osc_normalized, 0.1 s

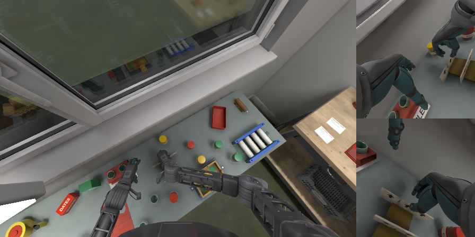R 276 99 881, 0 0 -100, 86 52 0, 22, tips 15 28 124, 24 66 125, 6 65 125, -10 40 66. L 202 241 953, 0 0 -100, -100 0 0, 96, tips 15 12 123, 21 -106 124, 4 -106 125, -13 -107 122. Base. Head 0 69. Camera 216 0 1774, 36 0 -93, 0 -100 0

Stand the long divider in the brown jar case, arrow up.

[-0.004, -0.005, -0.020, 0.000, 0.000, 0.000, 0.56, 0.000, 0.016, 0.000, -0.001, -0.009, 0.003, -0.003, -0.012, 0.001, 0.000, 0.000, 0.000, 0.000, 0.000, 0.000, 0.000, 0.000, 0.000, -1.00, 0.000, 0.000, 0.000, 0.000, 0.000, 0.000, 0.000, 0.000, 0.000, 0.000, 0.000, 0.000, 0.000, 0.000, 0.000, 0.000, 0.000]
